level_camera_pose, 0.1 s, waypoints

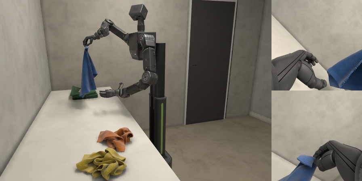R -430 11 1689, -42 91 -4, -90 -42 -10, 0, tips 11 40 100, 17 52 106, 5 53 106, -11 45 103, -23 47 92. L -286 390 1575, -78 3 63, 63 0 78, 53, tips 13 -7 104, 18 -72 105, 3 -72 105, -11 -73 103, -23 -74 92. Base. Camera 1372, 0 24 97, 100 2 0
R392503672458591496410458490000t500500500i500500500m500500500r500500500l500500500 L429598644422503563563500578053t500500500i500500500m500500500r500500500l500500500 B500500500

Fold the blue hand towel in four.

R393503673458591496410458490000t507527481i499476489m499488494l500501500 L426596651415503553553500585053t500501500i500499500m500499500r500499500 B500499500
